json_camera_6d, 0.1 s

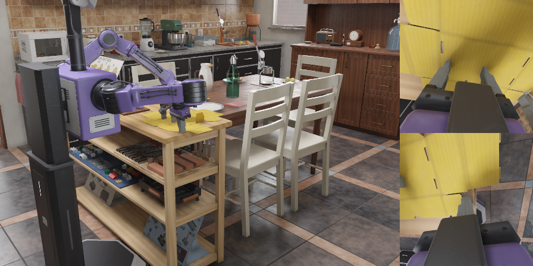R -83 -16 1809, 9 85 52, 69 33 -65, 0. L -161 -75 1990, 1 95 32, 68 23 -70, 72. Base. Camera 571, -1 -95 -32
{"right": {"position": [-0.083, -0.016, 1.809], "rotation": [0.718, -0.419, 0.556, 0.690, 0.326, -0.646], "gripper": 0.000}, "left": {"position": [-0.161, -0.075, 1.990], "rotation": [0.735, -0.220, 0.642, 0.678, 0.228, -0.699], "gripper": 0.072}, "base": [0.000, 0.000, 0.000]}

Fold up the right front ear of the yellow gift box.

{"right": {"position": [-0.086, -0.026, 1.808], "rotation": [0.730, -0.430, 0.532, 0.682, 0.504, -0.529], "gripper": 0.000}, "left": {"position": [-0.161, -0.069, 1.992], "rotation": [0.736, -0.216, 0.642, 0.677, 0.227, -0.700], "gripper": 0.072}, "base": [0.000, 0.000, 0.000]}
